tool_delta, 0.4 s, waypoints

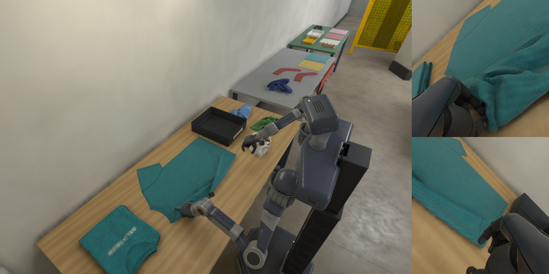R 273 1034 1091, 0 100 0, -91 0 41, 26, tips 15 19 124, 15 75 126, 7 44 74, -10 40 66, -21 39 59. L -96 1174 710, -2 100 1, 82 2 -57, 0, tips 16 -40 122, 17 -55 123, 7 -44 65, -10 -40 58, -21 -40 52. Base. Camera 1987, 0 64 77, 100 0 0

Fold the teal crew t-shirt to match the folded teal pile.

R500500500501499500500t501500500m500500500l500500500 L500504502499500502500t504468483i506531482m500499497r500500500l500499499 B500500500
